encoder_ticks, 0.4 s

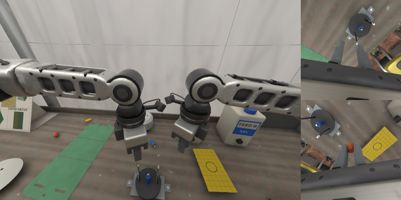R joints 97 35 -83 120 99 -94 33, 348 -86 174, 3 3 -100, 79 -61 0, 15. L joints 109 30 -95 121 107 -85 22, 322 60 175, 1 -2 -100, -93 -36 0, 32. Torso joints 408. Base. Camera 131 5 458, 88 6 -48, 6 -100 0
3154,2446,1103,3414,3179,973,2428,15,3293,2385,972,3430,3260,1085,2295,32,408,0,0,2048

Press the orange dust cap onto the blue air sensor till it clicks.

3163,2246,1065,3364,3173,1005,2663,0,3296,2574,952,3421,3240,1066,2180,32,408,0,0,2048
